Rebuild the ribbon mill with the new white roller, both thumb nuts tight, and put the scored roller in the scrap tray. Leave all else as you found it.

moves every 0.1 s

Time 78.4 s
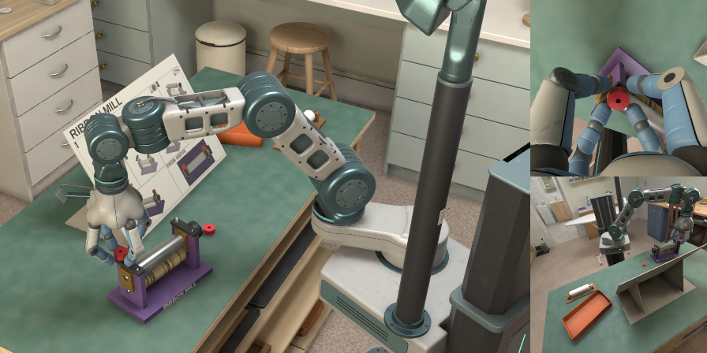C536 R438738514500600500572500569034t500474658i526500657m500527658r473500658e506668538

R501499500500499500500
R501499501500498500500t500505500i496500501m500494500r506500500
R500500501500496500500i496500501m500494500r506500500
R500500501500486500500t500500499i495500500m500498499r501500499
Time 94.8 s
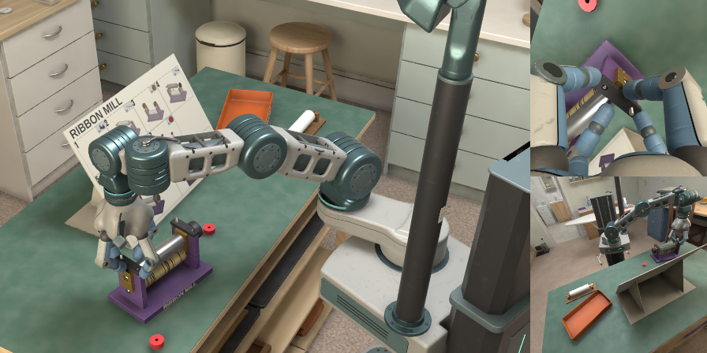C536 R443741511500600500422500562062t500459656i520500651m500541657r479500651e502684529

R507477490
R512481479
R518495467
R522512460
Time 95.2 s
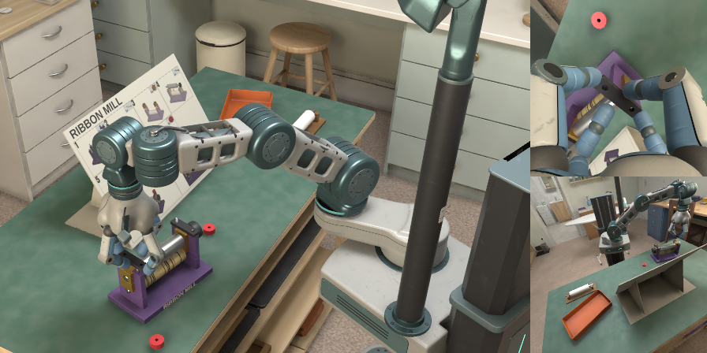C536 R448734502500600500422500562062t500460656i520500651m500541657r479500651e506678525

R522525461e510525485
R520533465e509535488
R515541474e507542492
R510546481e504548494
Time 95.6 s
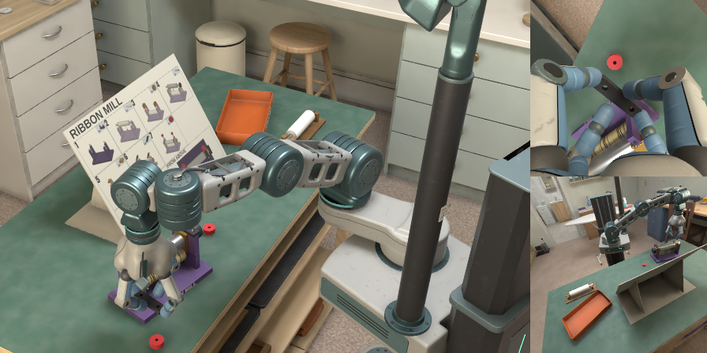C536 R456747488500600501422499562062t500460656i520500651m500541657r479500651e510691519

R506544490
R503536496
R501527499499500500500
R500517500
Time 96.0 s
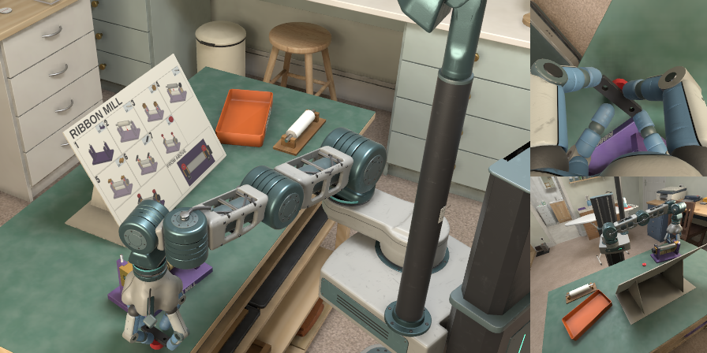C536 R458763485500600501422500562062t500460656i520500651m500541657r479500651e510707517

R500507500
R500502500
hold
hold
Rt500510498m500482494
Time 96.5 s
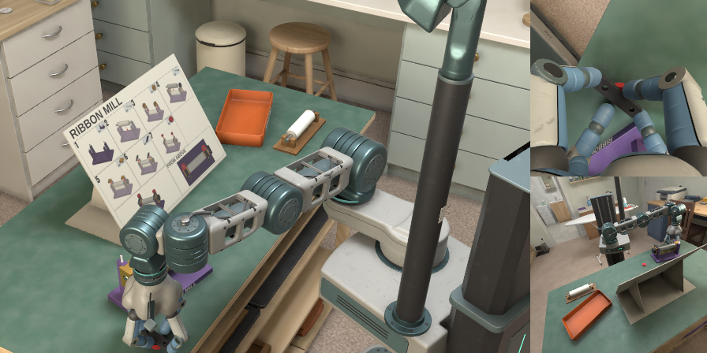C536 R458765485500600500422500562062t500460656i520500651m500541657r479500651e510709517

R500500500t500503499m500494498
R500499500t500499500i501500500m500501500r499500500
R500497500t500497500i503500500m500503500r497500500
R500488501t500495500i506500501m500505500r494500501
